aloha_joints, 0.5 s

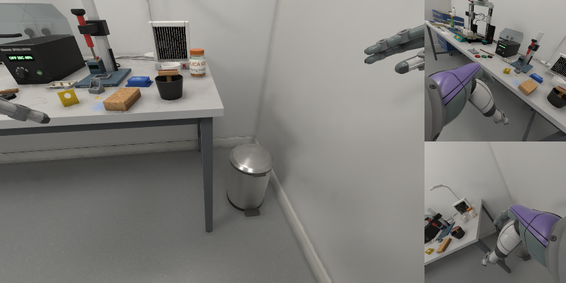R joints 77 58 26 120 -95 92 -104, 506 -307 175, 34 80 -50, 91 -41 -4, 86, tips 15 -5 124, 23 94 126, 6 99 125, -10 40 66. L joints 38 114 31 144 65 -74 146, 517 247 118, 64 -37 -68, -52 -85 -3, 61, tips 15 5 124, 16 -98 125, 6 -44 75, -10 -40 66. Torso joints 149. Camera 252 -11 234, 79 -9 -60, -12 -99 0
[0.657, 1.994, 0.534, 2.505, 1.138, -1.289, 2.556, 0.64, 0.015, 0.005, 0.124, 0.016, -0.098, 0.125, 0.006, -0.044, 0.075, -0.010, -0.040, 0.066, 1.338, 1.013, 0.452, 2.089, -1.661, 1.607, -1.811, 0.90, 0.015, -0.005, 0.124, 0.023, 0.094, 0.126, 0.006, 0.099, 0.125, -0.010, 0.040, 0.066, 0.149]

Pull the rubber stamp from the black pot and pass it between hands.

[0.872, 1.295, 0.392, 2.316, 1.106, -1.258, 1.802, 0.22, 0.016, -0.025, 0.125, 0.017, -0.068, 0.126, 0.006, -0.044, 0.071, -0.010, -0.040, 0.063, 1.411, 0.980, 0.286, 2.086, -1.714, 1.524, -1.603, 0.46, 0.015, 0.018, 0.124, 0.024, 0.077, 0.126, 0.006, 0.076, 0.125, -0.010, 0.040, 0.067, 0.150]
